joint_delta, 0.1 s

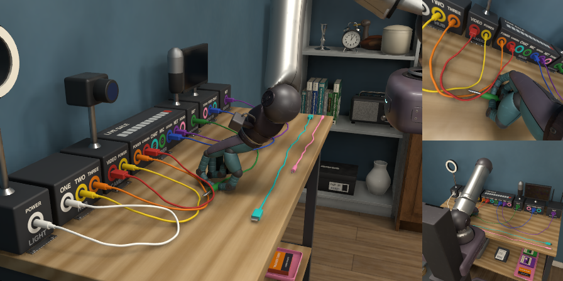R joints 1 64 36 117 48 -54 -22, 473 197 796, 6 18 -98, 95 -32 0, 1, tips 17 34 106, 21 57 108, 7 44 66, -9 40 59, -21 40 53. Torso joints 726. Base. Camera 184 998 1196, 33 -89 -32, -94 -35 0

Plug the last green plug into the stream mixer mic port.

R505495500508496501503499t502510495i499489493m500500498r500501499l500501499
